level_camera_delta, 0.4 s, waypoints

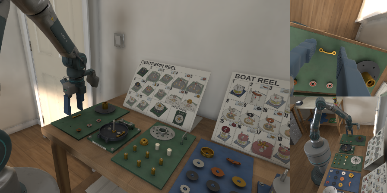R -305 387 764, -6 99 15, 55 -10 83, 53. Base. Camera 431, 3 37 93, 100 -7 0

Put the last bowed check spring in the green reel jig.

R499522498500500500500 B500500500
